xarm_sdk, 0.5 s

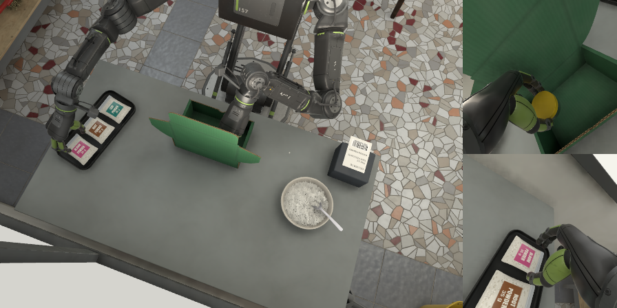R 691 -431 68, 0 1 -100, 96 -27 0, 61, tips 15 9 124, 24 85 126, 6 85 125, -9 40 66, -21 39 60. L 501 44 123, 1 -1 -100, -98 18 -1, 54, tips 15 -9 124, 24 -78 126, 6 -78 126, -10 -43 56, -22 -41 51. Base. Camera 893 154 1134, -30 -7 -95, -34 94 4
right.set_servo_cartesian([690.9, -430.6, 68.5, 179.9, -0.4, 74.6])
right.set_gripper_position(539)
right.move_thumb(14.6, 8.9, 124.3)
right.move_index(23.9, 85.0, 125.6)
right.move_middle(6.0, 84.7, 124.9)
right.move_ring(-9.5, 40.3, 66.2)
right.move_little(-21.3, 39.2, 60.0)
left.set_servo_cartesian([501.1, 44.0, 123.5, -179.4, -0.4, -100.2])
left.set_gripper_position(478)
left.move_thumb(15.3, -8.8, 124.3)
left.move_index(23.7, -77.6, 125.7)
left.move_middle(6.4, -77.8, 125.6)
left.move_ring(-9.8, -42.7, 56.2)
left.move_little(-22.0, -41.5, 51.2)
base.move(0.0, 0.0, 0.0)

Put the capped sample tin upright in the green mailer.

right.set_servo_cartesian([690.8, -430.7, 68.3, 179.9, -0.3, 74.6])
right.set_gripper_position(544)
right.move_thumb(14.8, 8.6, 124.3)
right.move_index(24.0, 85.2, 125.6)
right.move_middle(6.0, 84.9, 124.9)
right.move_ring(-9.5, 40.4, 66.3)
right.move_little(-21.2, 39.2, 60.0)
left.set_servo_cartesian([499.1, 41.0, 38.3, -179.8, -0.3, -100.7])
left.set_gripper_position(344)
left.move_thumb(16.1, -30.7, 122.1)
left.move_index(22.1, -65.9, 123.6)
left.move_middle(6.1, -67.5, 122.7)
left.move_ring(-9.8, -42.9, 56.0)
left.move_little(-21.8, -41.5, 51.1)
base.move(0.0, 0.1, 0.0)
